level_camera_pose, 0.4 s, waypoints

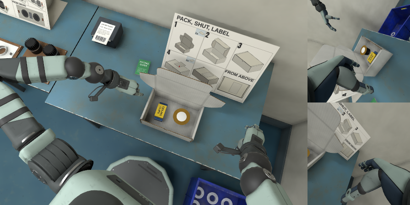R 280 708 94, 0 100 0, 58 0 82, 81, tips 13 -10 103, 18 89 104, 3 90 105, -11 90 102. L -92 812 303, 12 97 22, -95 5 31, 44, tips 13 -1 106, 13 -79 107, 5 -36 61, -8 -34 55. Base. Camera 1777, -1 95 30, 100 1 0
R570677273500600500558500582081t500500500i500500500m500500500r500500500 L477703326512597522405505531044t500500500i500500500m500500500r500500500 B500500500

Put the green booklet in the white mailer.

R570677274 L464705344510598515404505528049t500505498i500496499m500500501
